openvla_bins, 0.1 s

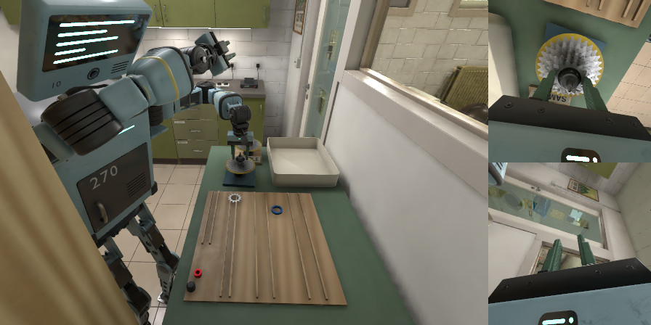R -51 -376 763, 44 -51 74, -48 -83 -28, 29. L -18 -27 1063, -1 83 56, -100 -2 1, 52. Base. Camera 688, 1 -83 -55

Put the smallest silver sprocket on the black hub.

128 128 128 128 128 128 68 128 119 118 128 129 129 129 128 128 128
